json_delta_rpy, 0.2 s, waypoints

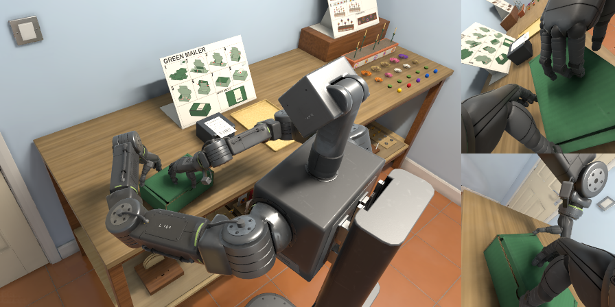R 490 20 890, 16 1 -99, 88 46 15, 48, tips 11 -3 104, 18 56 107, 7 60 104, -11 85 102, -23 83 88. L 597 62 869, -4 16 -99, -26 95 17, 81, tips 16 10 102, 18 -83 106, 3 -90 105, -10 -90 103, -24 -87 86. Base. Camera -147 551 1770, 47 -57 -67, -74 -67 5

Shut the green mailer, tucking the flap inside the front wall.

{"right": {"position": {"x": -22.2, "y": -15.0, "z": 12.4}, "rotation": {"roll": 2.2, "pitch": -0.1, "yaw": 6.5}, "grip": 0.81, "thumb": {"thumb_x": 1.0, "thumb_y": -2.0, "thumb_z": 1.0}, "index": {"index_x": 0.0, "index_y": 15.0, "index_z": 1.0}, "middle": {"middle_x": -3.0, "middle_y": 22.0, "middle_z": 2.0}, "ring": {"ring_x": 0.0, "ring_y": -0.1, "ring_z": 0.0}, "little": {"little_x": -0.3, "little_y": 0.8, "little_z": -0.1}}, "left": {"position": {"x": -0.3, "y": 0.0, "z": -3.6}, "rotation": {"roll": -0.5, "pitch": -0.1, "yaw": 0.0}, "grip": 0.99, "thumb": {"thumb_x": 0.5, "thumb_y": -3.0, "thumb_z": 0.5}, "index": {"index_x": 0.0, "index_y": -6.0, "index_z": -1.2}, "middle": {"middle_x": 0.1, "middle_y": 0.1, "middle_z": 0.1}, "ring": {"ring_x": 0.1, "ring_y": 0.0, "ring_z": 0.0}, "little": {"little_x": -0.1, "little_y": -0.3, "little_z": -0.1}}, "base": {"forward": 0.2, "left": -0.2, "turn_left": 0.0}}
